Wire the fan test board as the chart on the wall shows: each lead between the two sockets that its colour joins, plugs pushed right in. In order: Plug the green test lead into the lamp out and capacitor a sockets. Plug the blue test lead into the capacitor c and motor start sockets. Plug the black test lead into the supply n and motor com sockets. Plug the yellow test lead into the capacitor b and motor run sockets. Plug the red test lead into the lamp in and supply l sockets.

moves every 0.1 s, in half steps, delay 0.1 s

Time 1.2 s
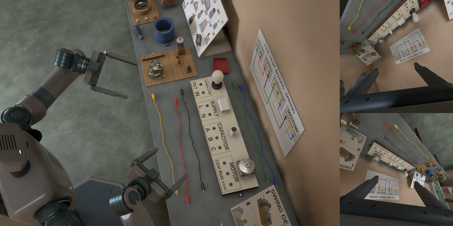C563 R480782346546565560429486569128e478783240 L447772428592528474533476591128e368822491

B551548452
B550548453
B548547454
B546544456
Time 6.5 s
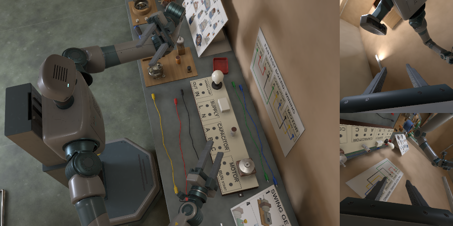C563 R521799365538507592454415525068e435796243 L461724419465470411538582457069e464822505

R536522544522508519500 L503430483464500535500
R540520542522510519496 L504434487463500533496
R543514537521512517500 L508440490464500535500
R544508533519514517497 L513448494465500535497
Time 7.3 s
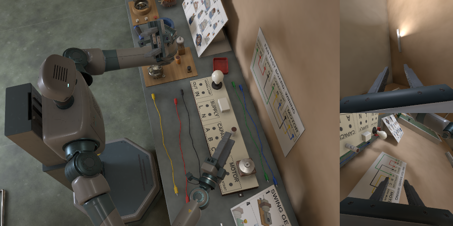C563 R537804376551494586475403508054e449811252 L466706415487427433506567426054e464830498

R556494519513520518500 L544508510472492537500
R556492519511520518497 L553522513474490539496
R558494516509522519500 L566540517479486540500
R557496514507522519496 L577552523485482541497
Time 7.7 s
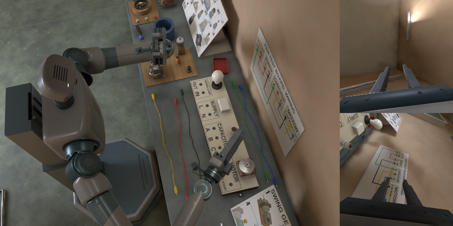C563 R548803379561494579487401502047e457811257 L475709417509417445496555417047e459829508

R557500512503524520500 L586566527491476540500
R555502513502524520497 L589574531495474540497e462480570
R553506511497524519500 L591582535499472539500e461478566
R546508508495522519500e542474531 L583580534502472536500
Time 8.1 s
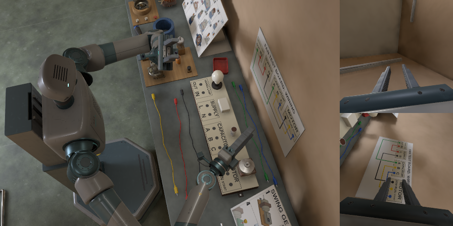C563 R558803381572500569498400501040e464806262 L491722421535420451495550414041e453826520

R531506505 L557558526505478526500
hold
R502500500498502502500 L507508505
hold
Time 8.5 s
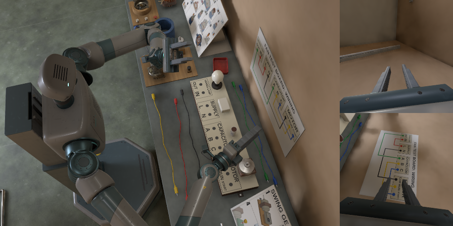C563 R562805382576505565504400503040e468804265 L499729424549426454498552414041e450823526

hold
hold
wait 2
R494496503 L494496501
R494494503 L492494503
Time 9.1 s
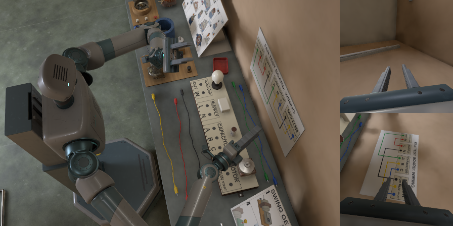C563 R562805382576506565505400503040e468804265 L499729424549426454498552414041e450823526

hold
hold
L496498501
hold
hold
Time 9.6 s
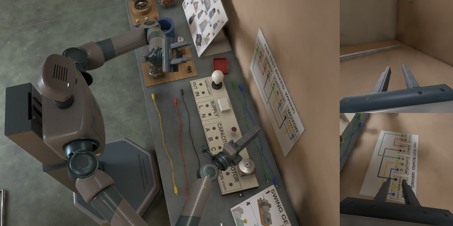C563 R562804382576506565504400503040e468804265 L498729424549426454498552414041e450823526

R510504500495508507496 L525530516504490511496
R522512500490514514494 L552562529510480523492
R528518499487518517500 L572586540513472530500
R526522497485518519500 L578594541516470534500
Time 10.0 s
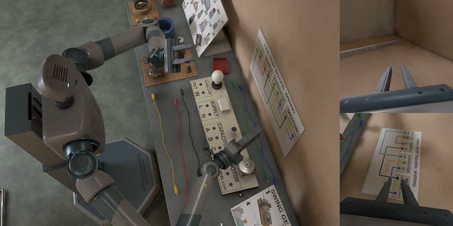C563 R565806382579513560511401507034e471800267 L505737428560433456500555417033e446821531

R521524492483518519500 L581598534518472535500e480466534
R516522487481516520500 L584600526519474537500e489458528
R512522486479514518500 L587600519519478539500e498454521
R509522482477514518497 L588602515521480541500e506452511
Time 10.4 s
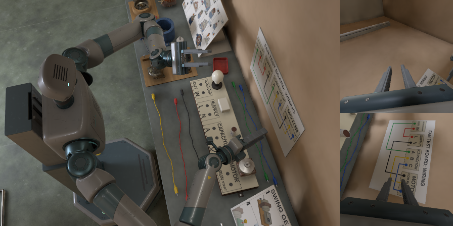C563 R569810380582527550523404515034e475794270 L520755432578452460500564423033e444815535

R503524481477512518500 L589602511521482541500e513454504
R500524478477512518500 L586604505522484543500e520452497
R496522476477510518500 L582604504522484543500e525448492
R493522473476510516500 L576604503524486543500
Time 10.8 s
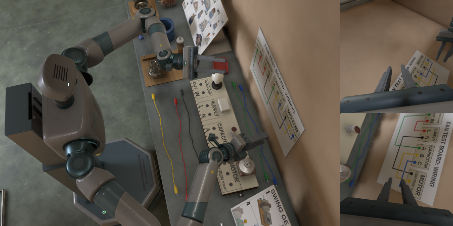C563 R570815376582542539534410526031e477788273 L536773433591478464491572432033e447808535

R493522473476510516500 L568604506524486543500
R493526473475510519500 L563602509524488543500
R497530474475510519500 L555600511524488543500e527448481
R503534473477510518500 L549598514524488543500e530444474
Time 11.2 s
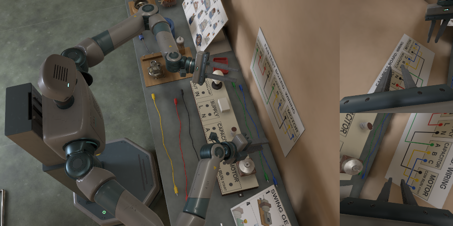C563 R569819371579555528545418536031e479783275 L548791434595505470477578441033e451800532

R508542474479512520500 L542596517524488543500e530444472
R512546476479512520500 L536592518524488543500
R516550477479512520500e530486545 L528588521523490541500
R519554478479512518500 L521584525523490541500
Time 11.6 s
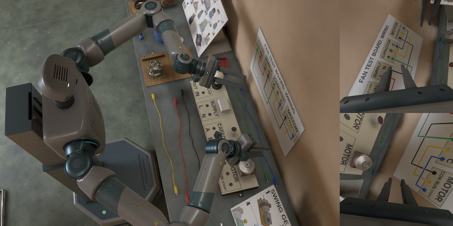C563 R571828367573567515556429542031e483781281 L555807437592532479462578450033e456791528

R520556478479514518500 L513580526524492543500
R520558478479514518500 L507574527524492543500
R521558480479516518500 L498566525522492543500
R521560480479516518500 L492562526522492543500
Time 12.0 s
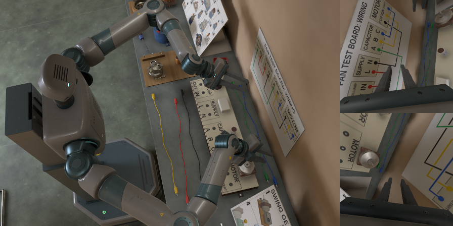C563 R575838363565576501567441545031e488781289 L557821442582556490445573459033e460784523

R519560482481516518500 L484556525520494545500
R517558483481514518500 L480550526518496546500
R515558483481516518500 L476546523518498546500
R515556481478516516500 L474544525518498544500
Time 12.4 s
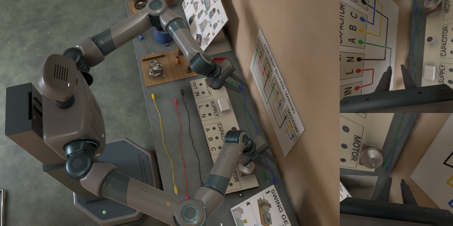C563 R579849360556582486577455545031e494783299 L555831446565576499429561465033e463779517

R511556484480516516500 L479548528520498543500e526482453
R509554484480516514500 L486556535522496543500e529490446
R508552486480516514500 L495564541523496541500
R506550487478516514500 L501572551527496538500
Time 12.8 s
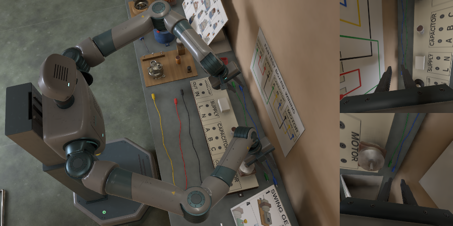C563 R581859357546584472585467541031e498786310 L553840451544589511416545471033e468776509

R502548489478516514500 L507578560531498537500
R499546492478516514500e520526588 L510582567533498535500
R495538495480518512500 L509582572534498533500
R493532497479518510500 L507578574536498530500
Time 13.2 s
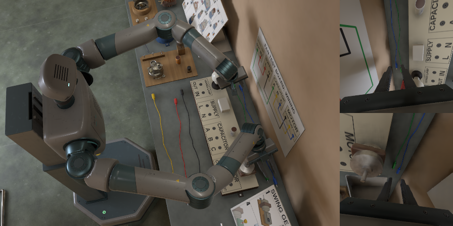C563 R582868355535583457591480536031e501790323 L555855462523593528408530476033e473782497

R492522501479520508500 L501570577538498530500
R491516506479520508500 L497564578539498528500
R491510508479520506500 L493554576539498526500e522550409
R491506508478518504500 L491546573537498524500
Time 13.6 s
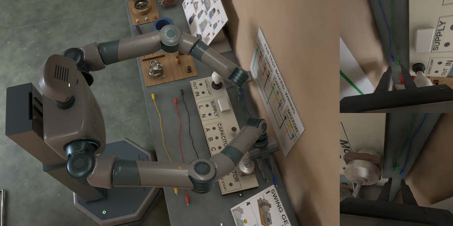C563 R581871355525579444596489527031e503795338 L555867475507587548404518481033e477790483

R495504505482516503500 L489536563534498520500
R496504503484512503500 L491528550527498516500
R498502502490508502500 L491516532520500509500
hold
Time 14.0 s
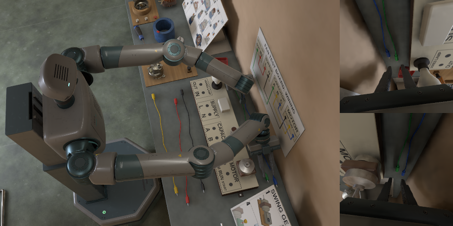C563 R581873356518574435598494520031e502799351 L554873484497578562402510482033e479797472

hold
hold
L496498501500500500500
R496498499
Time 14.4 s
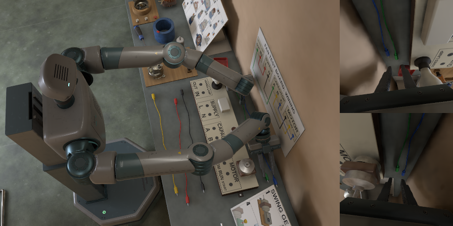C563 R581873356518573434598493519031e502799352 L554873485497577564402511483033e479798472

hold
hold
R496506501498496502491 L496510501500500500490
R496516503497492507500 L496524501500500500489
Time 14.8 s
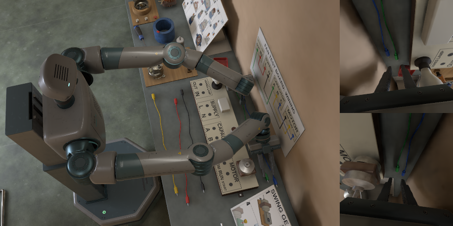C563 R581873356518573434598494520024e502799352 L554873485497577564402510482029e479798471

R496532503497490509500 L496540499
R498544502497490509500 L496546499500500498500
R498548500 L496546499
R496546503499496504500 L496538501
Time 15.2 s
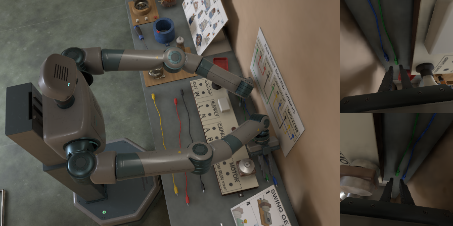C563 R581880357518573434597499525022e501804355 L554881485497577563402510482022e478804468

R496538501 L494530501
R496526501 L494518501
R494514499 L494508501
hold
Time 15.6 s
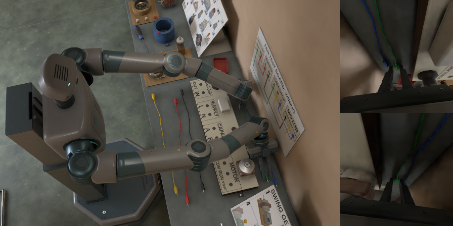C563 R581886357517573434597500525022e500809359 L554885485497577563402511482022e478807466

hold
R496498499500500500478 L494498501500500500478
hold
hold
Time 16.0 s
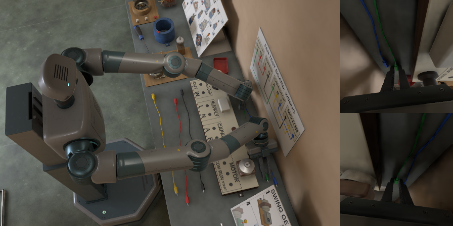C563 R581886357517573434597500525014e500809359 L554885485497577563402511482014e478807466

hold
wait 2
R494472501502500500500 L494472501498500498500
R494444501504500499500 L494442501496500499500
R496408501506500501500 L496406501494500499500e505432540
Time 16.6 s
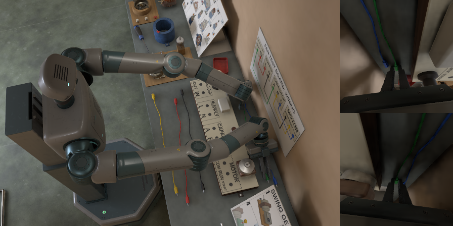C563 R581884357517573434597500526014e501806356 L554884485497577563402511482014e478804469

R492386501509500503500 L494386501492498499500
R492374503509500503500e510420466 L492376501490498500500
R491374504511502502500e507416470 L490376502487498498500
R486386511515504503500 L485386507485498497500
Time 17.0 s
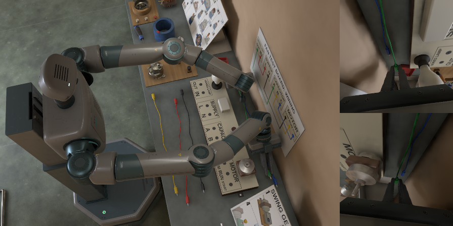C563 R581866357518576438597499526014e503792347 L554865485498580559402511481014e478789479

R476402516521504506500 L477402510479496494500
R466424524530506507500 L469424518470494491500
R457442532536506508500 L461442521464492490500
R452454537542508509500 L456456524459492489500e452470618
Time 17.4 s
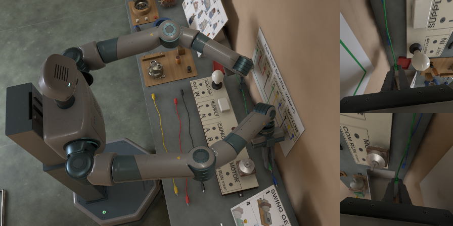C563 R577850361514584448597498524014e503782338 L551849487500588548403512478014e473778496

R448462540544508508500 L452462525457490487500e440476622
R448464538546510508500 L451466523455490486500
R448468538546512508500 L451468519457488485500
R449472535544514506500 L456472514459484485500
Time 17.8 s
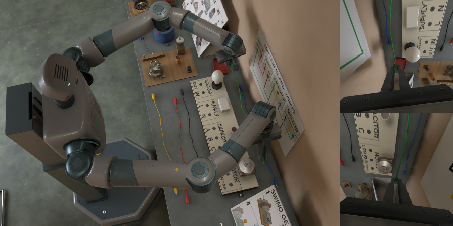C563 R569843367508595471598497518014e501779325 L543843491506597525406513470014e462774517

R453478533541518505500 L458476505463480484500
R456484528539524503500 L463482496465476484500
R457488524537528502500 L466486492467472484500
R459490521535530500500 L467488488469468485500
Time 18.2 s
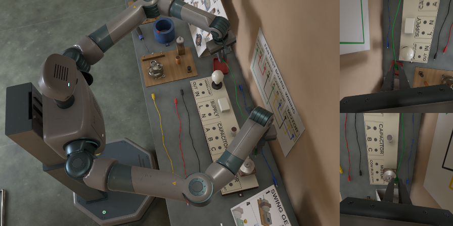C563 R561840373505600494600496506014e499781314 L536839492514599505412514456014e451776532

R461490521535530500500e481516438 L467490486471468485500
R461488521535530500500 L469488485471468483500e446518552
R463488521535530500500 L469488485471468483500e444516551
R461486521535530500500 L471486487471468483500
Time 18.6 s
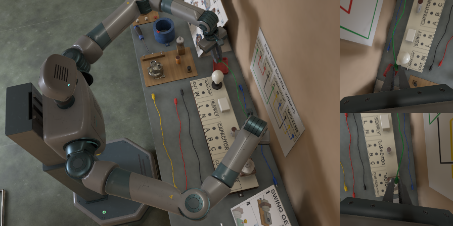C563 R555838377506599513599496487014e495783302 L531837490524597491424513437014e442779542

R463488521535530500500 L469488487471468483500
R463488521535530500500 L471488487471468483500
R463488521535530500500 L471488487471466483500
R462490525535530500500 L469490487471466485500
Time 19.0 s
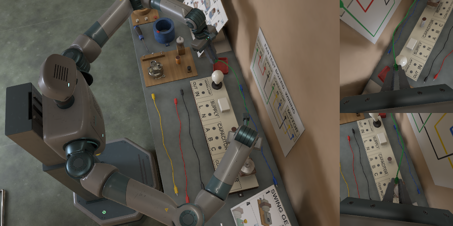C563 R549836381511594531595499469014e490787291 L527835488536591481439508421014e431783550

R461494533533530500500 L470496489473466484500
R456502550529532501500 L470502489477466486500
R453512569522534500500 L469514487480464489500
R449524588518536501500 L469524487484462493500
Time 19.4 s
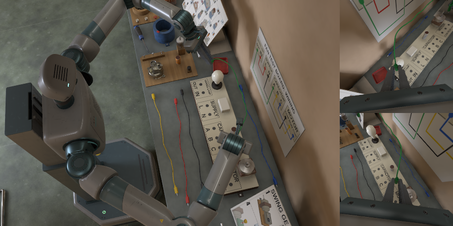C563 R543836387519587545587506452014e486792285 L522835486549584477457500410014e422787555

R445532601516536501500 L469534487487460496500
R445544603514534500500 L470544489489462494500
R446554599513532494500 L472554489492464489500e492534501
R452568586512528486500 L474568490497470482500e490546502
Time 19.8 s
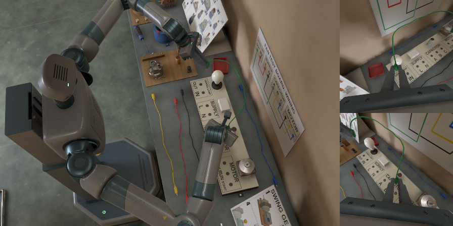C563 R534842404529583548575511435014e490798293 L517842484557581483479494402014e419792557

R456576571512524478500 L474578490502474475500
R462584549509516472500 L474584492505482471500
R467582534509510470500 L476582492507488468500
R473570517507506472500 L476570492505494473500
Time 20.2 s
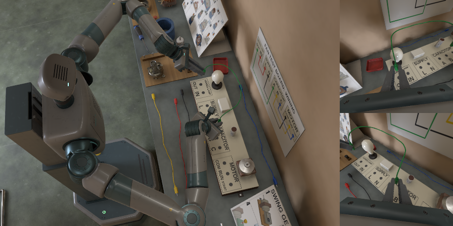C563 R528854415543577547568507427014e492808299 L513854483567573491492496400014e417800557

R477556506506504477500e482564503 L478556492504498477500
R486532500e487538498 L485532495
R492514499
hold
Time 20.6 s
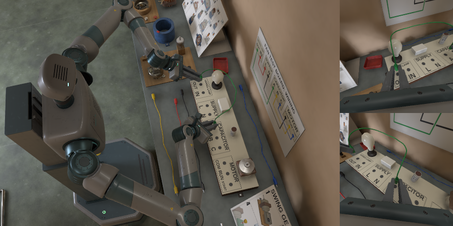C563 R524865418555568548566500425014e489821300 L510865482577563495494499400014e413812557

L500500500
hold
hold
hold
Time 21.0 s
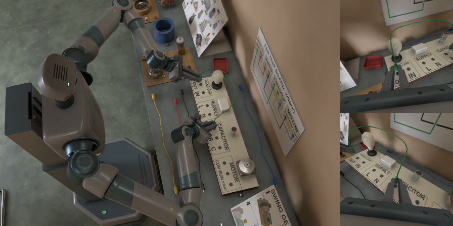C563 R524865418555568548566500425014e489821300 L510865482578563495494499400014e413812557

hold
R499498496 L499498496
hold
L499498496
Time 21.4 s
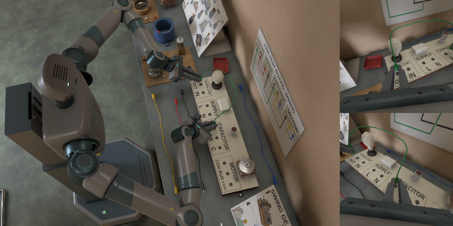C563 R524865417555568548566500425014e489821300 L510865482577563495494499400014e413812557

hold
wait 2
R500512498500498500500 L500512498502498498500
R500526498 L500524498
R500530498 L498528498
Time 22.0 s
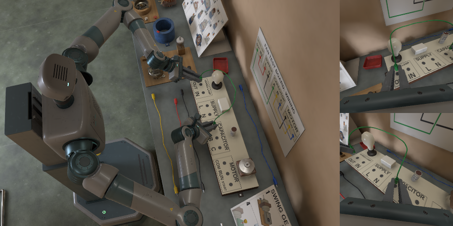C563 R524866417555568549566500425014e488822300 L510866482578563496494500400014e413813556

R500524500 L498522498
R498518500 L498516498
R498514500 L498516498
R498514498 L498514498e506502497
